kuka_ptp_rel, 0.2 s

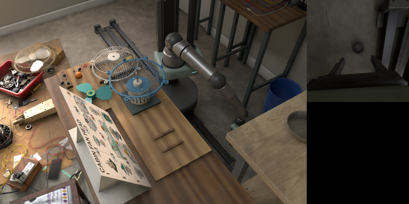R joints -26 98 27 64 -61 31 59, 440 368 127, 0 0 -100, 34 -94 0, 80. Torso joints 187. Base. Camera 1408 -410 1797, -64 12 -76, 23 97 -4

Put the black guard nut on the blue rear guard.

PTP_REL {A1 0.00, A2 -0.04, A3 -0.01, A4 0.05, A5 -0.01, A6 -0.01, A7 0.03}
SET_torso({t1 -15.4})
